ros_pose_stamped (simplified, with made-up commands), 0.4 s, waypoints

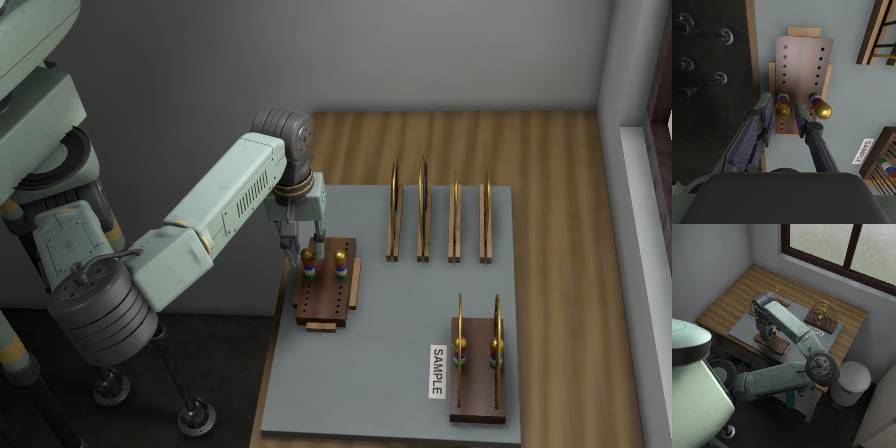R 529 154 108, 1 0 -100, 93 36 1, 28. Base. Camera 1046 -574 1126, -36 57 -74, 90 43 -10
pose: {position: {x: 0.5291, y: 0.1539, z: 0.1075}, orientation: {x: 0.565, y: 0.825, z: 0.003, w: 0.004}}
gripper: {position: 0.0283}
base: {forward: 0.0000, left: 0.0000, turn_left: 0.000}

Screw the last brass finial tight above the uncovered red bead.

pose: {position: {x: 0.5284, y: 0.1547, z: 0.1069}, orientation: {x: 0.177, y: 0.984, z: 0.001, w: 0.002}}
